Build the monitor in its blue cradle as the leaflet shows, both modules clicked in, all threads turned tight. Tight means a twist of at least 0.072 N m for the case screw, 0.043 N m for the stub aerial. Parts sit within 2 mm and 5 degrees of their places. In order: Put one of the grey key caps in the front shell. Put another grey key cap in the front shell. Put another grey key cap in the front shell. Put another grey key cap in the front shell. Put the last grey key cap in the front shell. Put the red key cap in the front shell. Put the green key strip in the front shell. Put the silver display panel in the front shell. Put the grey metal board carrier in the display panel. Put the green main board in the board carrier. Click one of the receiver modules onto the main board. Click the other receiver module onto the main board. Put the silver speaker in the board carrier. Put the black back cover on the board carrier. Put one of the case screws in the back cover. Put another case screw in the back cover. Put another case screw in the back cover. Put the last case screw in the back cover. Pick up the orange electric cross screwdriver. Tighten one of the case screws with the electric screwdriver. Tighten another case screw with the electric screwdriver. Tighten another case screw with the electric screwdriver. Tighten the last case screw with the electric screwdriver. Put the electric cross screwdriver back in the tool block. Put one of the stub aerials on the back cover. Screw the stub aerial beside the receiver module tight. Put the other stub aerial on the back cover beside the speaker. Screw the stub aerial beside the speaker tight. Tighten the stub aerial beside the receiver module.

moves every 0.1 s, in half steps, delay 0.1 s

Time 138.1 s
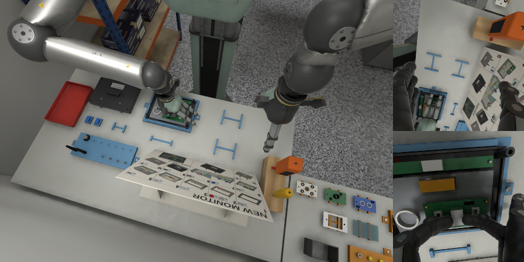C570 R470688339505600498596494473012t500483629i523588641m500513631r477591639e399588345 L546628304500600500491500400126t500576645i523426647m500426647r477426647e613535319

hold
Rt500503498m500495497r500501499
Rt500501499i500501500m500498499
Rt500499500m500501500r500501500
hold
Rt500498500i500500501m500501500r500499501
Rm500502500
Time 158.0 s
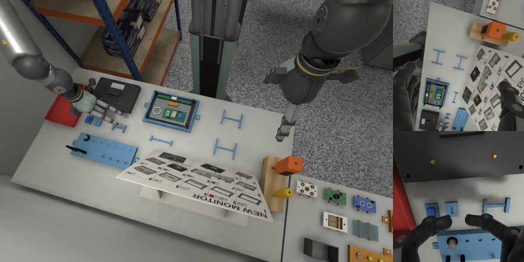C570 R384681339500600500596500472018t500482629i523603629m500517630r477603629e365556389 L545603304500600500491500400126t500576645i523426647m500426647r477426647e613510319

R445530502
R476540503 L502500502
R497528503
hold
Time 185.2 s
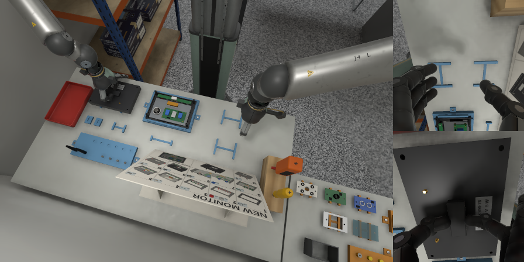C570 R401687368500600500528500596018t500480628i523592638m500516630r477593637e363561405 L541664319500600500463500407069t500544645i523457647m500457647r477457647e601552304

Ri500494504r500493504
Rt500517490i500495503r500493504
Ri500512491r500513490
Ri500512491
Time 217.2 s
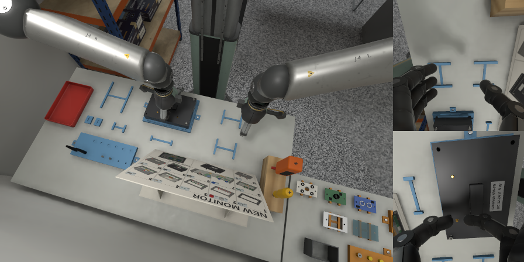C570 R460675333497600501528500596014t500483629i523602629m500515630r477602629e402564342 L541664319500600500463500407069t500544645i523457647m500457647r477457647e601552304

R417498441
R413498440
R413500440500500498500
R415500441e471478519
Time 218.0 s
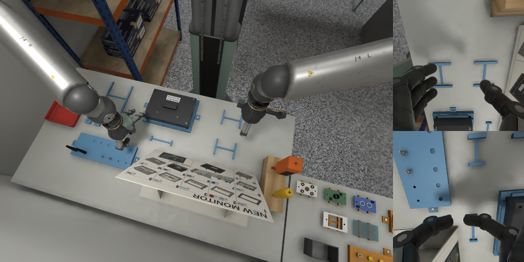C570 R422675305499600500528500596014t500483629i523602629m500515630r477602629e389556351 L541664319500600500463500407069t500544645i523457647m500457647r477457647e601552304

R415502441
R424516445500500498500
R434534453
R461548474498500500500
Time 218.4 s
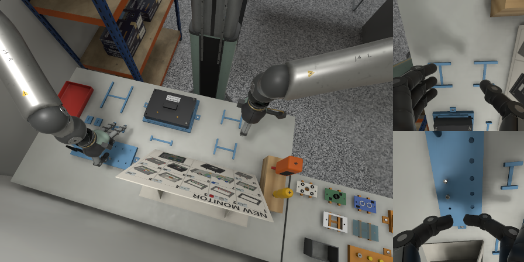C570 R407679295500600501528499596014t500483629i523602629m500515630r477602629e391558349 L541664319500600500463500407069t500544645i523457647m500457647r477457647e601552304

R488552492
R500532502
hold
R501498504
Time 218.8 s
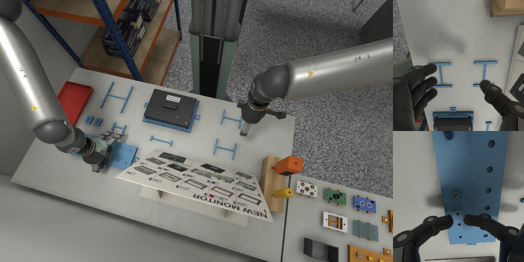C570 R405686293500600500527500596014t500483629i523602629m500515630r477602629e394564348 L541664319500600500463500407069t500544645i523457647m500457647r477457647e601552304

hold
hold
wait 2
R502498502
hold
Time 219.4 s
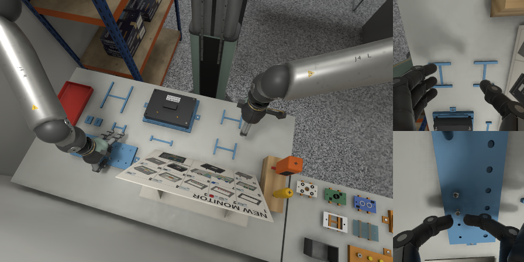C570 R405687293500600500528500596014t500483629i523602629m500515630r477602629e394564348 L541664319500600500463500407069t500544645i523457647m500457647r477457647e601552304

hold
hold
R500508502
R500516502
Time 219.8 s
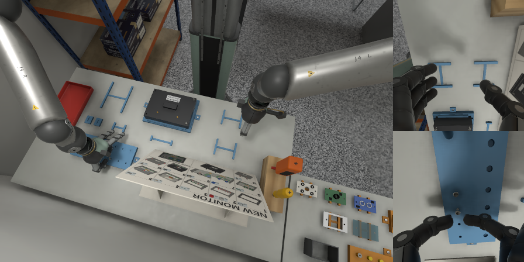C570 R406688293500600500528500596014t500483629i523602629m500515630r477602629e395564348 L541664319500600500463500407069t500544645i523457647m500457647r477457647e601552304

R500514502
R500510502
hold
R501500504
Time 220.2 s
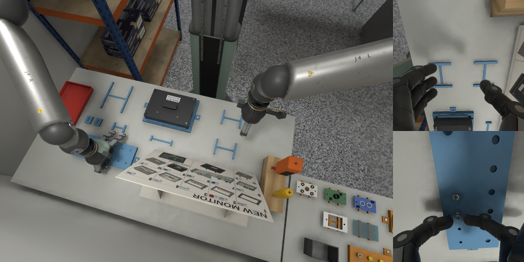C570 R406690293500600500528500596014t500483629i523602629m500515630r477602629e396566348 L541664319500600500463500407069t500544645i523457647m500457647r477457647e601552304

hold
hold
Rt500502500m500498500
Rt500506500m500495500
hold
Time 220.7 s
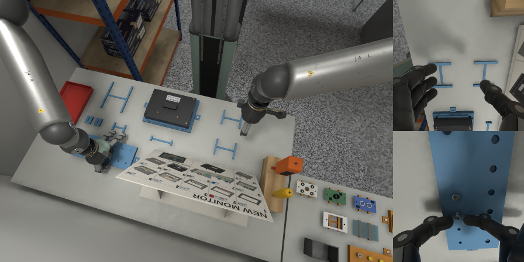C570 R406690293500600500528500596010t500485629i523602629m500513631r477602629e396566348 L541664319500600500463500407069t500544645i523457647m500457647r477457647e601552304

Rm500495500
Rt500504500m500495500
Rt500504500m500495500
Rt500500499m500498499
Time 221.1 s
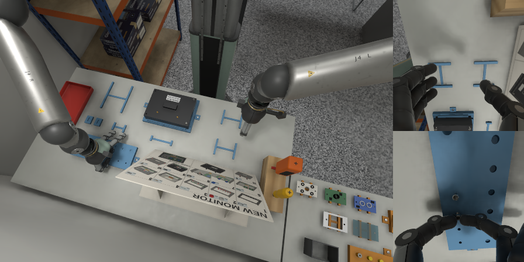C570 R406690293500600500528500596002t500489630i523602629m500509632r477602629e396566348 L541664319500600500463500407069t500544645i523457647m500457647r477457647e601552304

Rt500501498i500495504m500496497r500497503
Ri500494505r500495504
Rt500503498i500494505m500495498r500494505
Ri500494504r500494505
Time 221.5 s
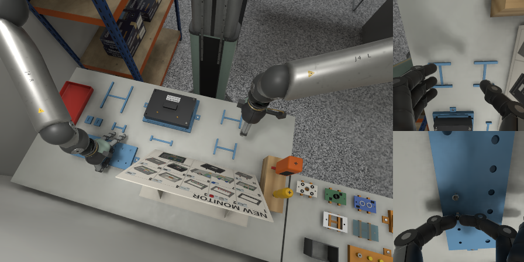C570 R406690293500600500528500596003t500488629i523597633m500509631r477598633e396566348 L541664319500600500463500407069t500544645i523457647m500457647r477457647e601552304

Ri500494505r500494504
Ri500494504r500493505
hold
R500492502
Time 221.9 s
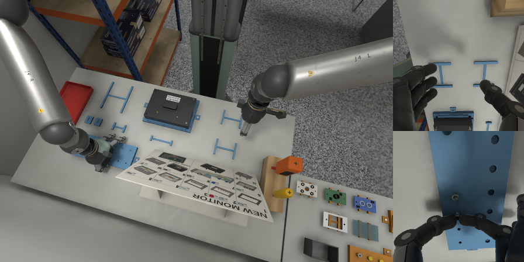C570 R406690293500600500528500596002t500488629i523590639m500508631r477590638e396566348 L541664319500600500463500407069t500544645i523457647m500457647r477457647e601552304

R500484502
R498478502
R498472502
R501450504
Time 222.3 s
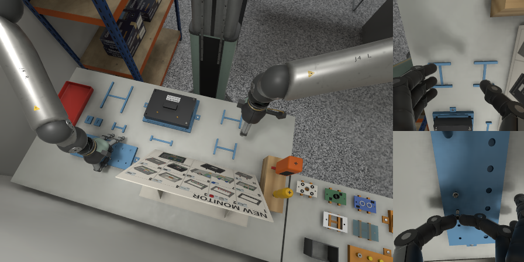C570 R406686293500600500528500596002t500488629i523589639m500508631r477590639e394563348 L541664319500600500463500407069t500544645i523457647m500457647r477457647e601552304

R507432511e478452503
R521438540
R539458573
R549478589
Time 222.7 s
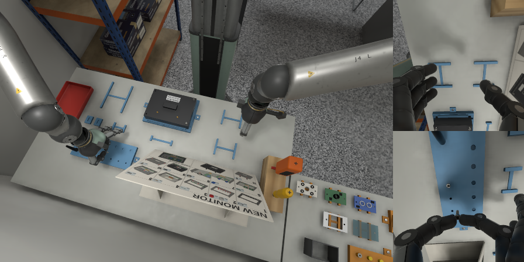C570 R412673304500600499528501596002t500488629i523589639m500508631r477590639e386554354 L541664319500600500463500407069t500544645i523457647m500457647r477457647e601552304

R552490595
R554498594
R554500594e487504517
R554500594502502500500
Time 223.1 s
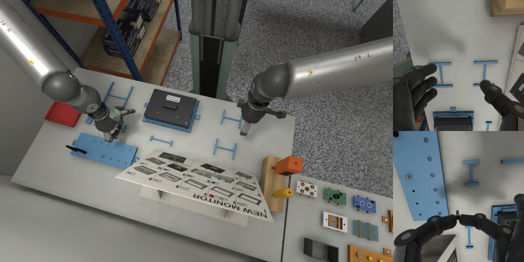C570 R422673322500600500528500596002t500488629i523589639m500508631r477590639e380553360 L541664319500600500463500407069t500544645i523457647m500457647r477457647e601552304

R554498594
R554498594
R555500596
R555500596e504520499
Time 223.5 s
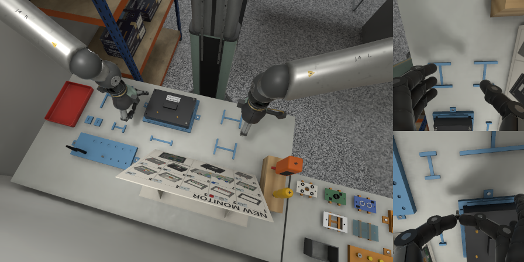C570 R434673343500600500528500596002t500488629i523589639m500508631r477590639e378557363 L541664319500600500463500407069t500544645i523457647m500457647r477457647e601552304

R554500592e512522491
R554500592e517534492
R550504587e515552503
R537518565e512554508
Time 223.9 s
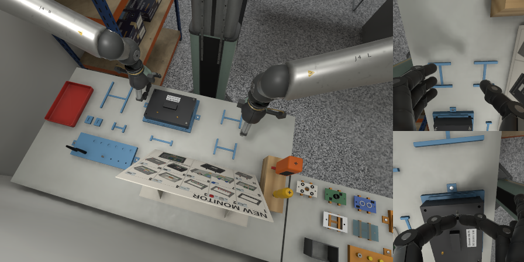C570 R446673362500600500528500596002t500488629i523589639m500508631r477590639e381565363 L541664319500600500463500407069t500544645i523457647m500457647r477457647e601552304

R524530542
R508522519
R502508508
hold
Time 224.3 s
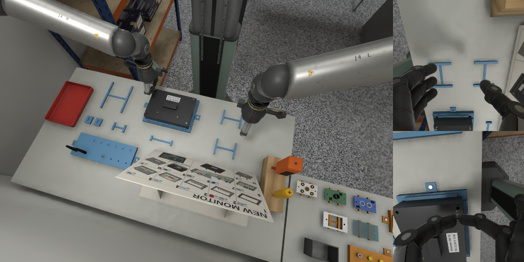C570 R449678368500600500528500596002t500488629i523589639m500508631r477590639e383571364 L541664319500600500463500407069t500544645i523457647m500457647r477457647e601552304

hold
R500506502500500502500
R500512502502500502500
R500512502
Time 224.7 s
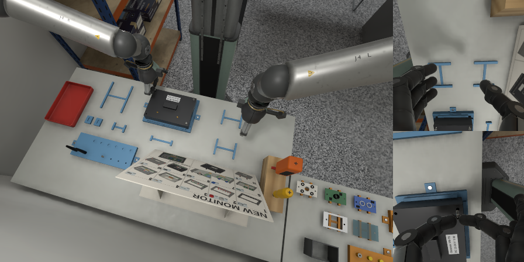C570 R449679368499600501528499596002t500488629i523589639m500508631r477590639e383572363 L541664319500600500463500407069t500544645i523457647m500457647r477457647e601552304

R500508502
R500504502
R500504502
R500504502
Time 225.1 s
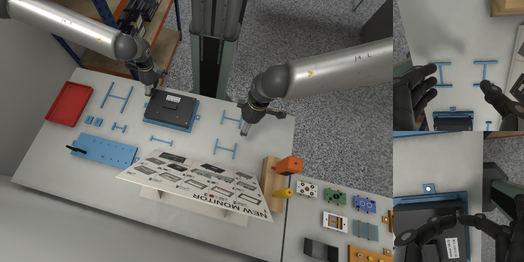C570 R449681368499600502528499596002t500488629i523589639m500508631r477590639e384573363 L541664319500600500463500407069t500544645i523457647m500457647r477457647e601552304

R500504502
Rt500503499i500499501m500495497r500499500
hold
hold
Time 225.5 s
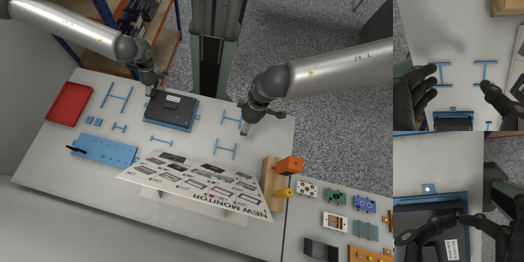C570 R449682368499600502528499596002t500488630i523589639m500508631r477588639e384573363 L541664319500600500463500407069t500544645i523457647m500457647r477457647e601552304

R500502502
R500506502
R500508502
R500508502
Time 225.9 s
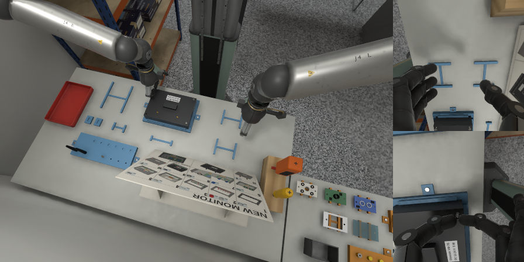C570 R449683368499600502528499596002t500488630i523589640m500508631r477588639e384574364 L541664319500600500463500407069t500544645i523457647m500457647r477457647e601552304

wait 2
Rt500502499m500496498
Rt500501499m500499499
Rt500499500m500501500
hold
Rt500498500m500501500
Rt500498500m500502500
R498500502t500496500i500503498m500504500r500503498
Rt500498500i500508494m500504500r500508495
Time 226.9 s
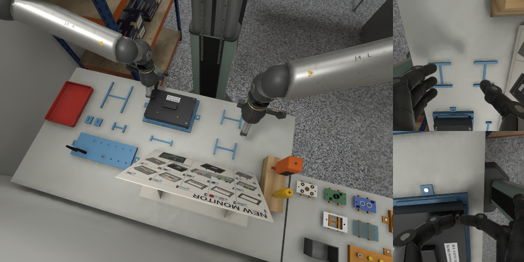C570 R449684368499600502528499596007t500486630i523589639m500511631r477589639e384574364 L541664319500600500463500407069t500544645i523457647m500457647r477457647e601552304

Ri500511492r500511493
Ri500510493r500509493
R500498502t500500499i500506495r500506495
R500488502i500503497
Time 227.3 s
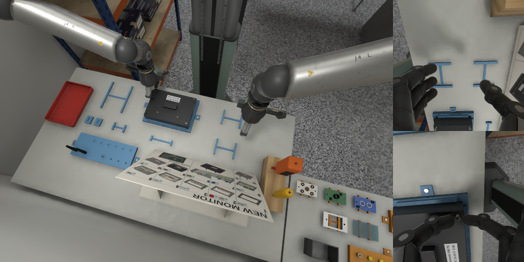C570 R449684368499600502528499596011t500485629i523601631m500513631r477599632e384574364 L541664319500600500463500407069t500544645i523457647m500457647r477457647e601552304

R500478502i500502498r500504496
R500484502i500502498
R500494502r500503498
Ri500503498
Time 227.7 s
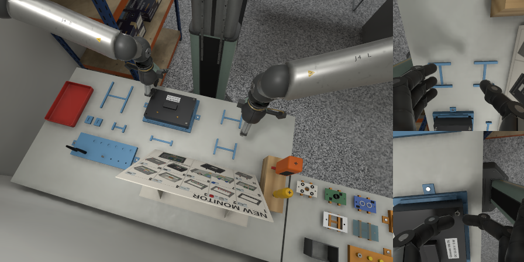C570 R449681368499600501528499596011t500485629i523598633m500513631r477600632e383573364 L541664319500600500463500407069t500544645i523457647m500457647r477457647e601552304

Ri500503498r500503497
R500498498t500498500i500504496m500502500
R491490486
R476482468t500499500i500503497
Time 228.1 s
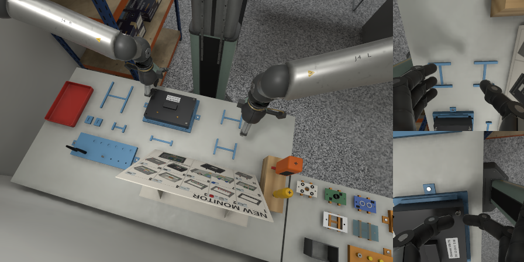C570 R447679365499600502528499596014t500483629i523599632m500515631r477602629e383572364 L541664319500600500463500407069t500544645i523457647m500457647r477457647e601552304

R459486446
R446496424
R440498415e481464508
R438498418i500504496e488468503
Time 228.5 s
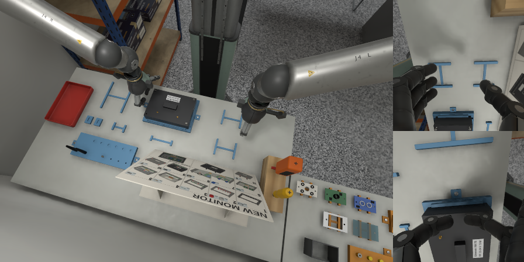C570 R437678351499600502528499596014t500483629i523600631m500515631r477603629e378564366 L541664319500600500463500407069t500544645i523457647m500457647r477457647e601552304

R437498414498500500500e492474500
R442500415e497480495
R439498413e504484489 L500498502
R440498415498500500500e507488486
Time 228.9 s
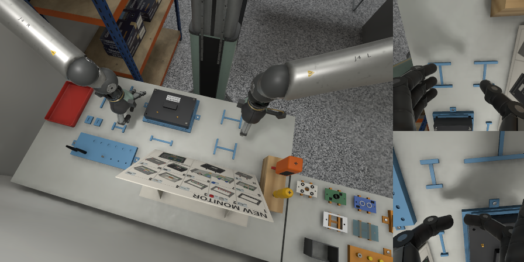C570 R423678332499600501528499596014t500483629i523600631m500515631r477603629e377559365 L541664319500600500463500407069t500544645i523457647m500457647r477457647e601552304

R440500415e512492481
R440500417e517496476
R440498415e522496470
R440498415498500498500e527500465
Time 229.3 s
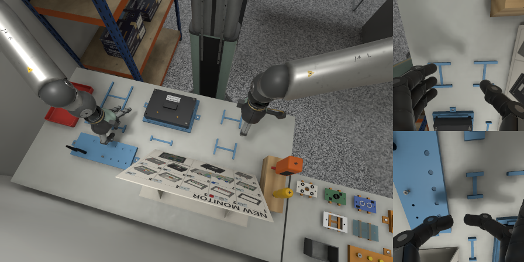C570 R408678310500600501528499596014t500483629i523600631m500515631r477603629e381558360 L541664319500600500463500407069t500544645i523457647m500457647r477457647e601552304

R442506415
R445514422
R464532451
R485544481
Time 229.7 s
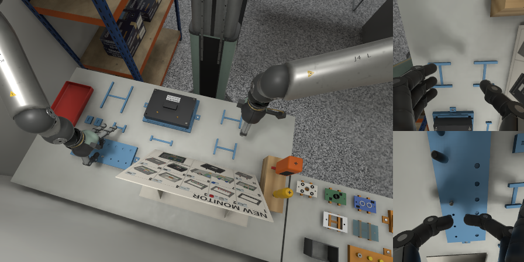C570 R398682296501600500528499596014t500483629i523600631m500515631r477603629e389561353 L541664319500600500463500407069t500544645i523457647m500457647r477457647e601552304

R495532497
hold
R501500504
hold
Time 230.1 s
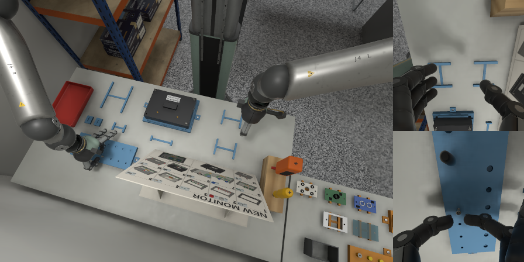C570 R398686295500600500528500596014t500483629i523600631m500515631r477603629e391564352 L541664319500600500463500407069t500544645i523457647m500457647r477457647e601552304

hold
R500506502
R501514504
R501516504
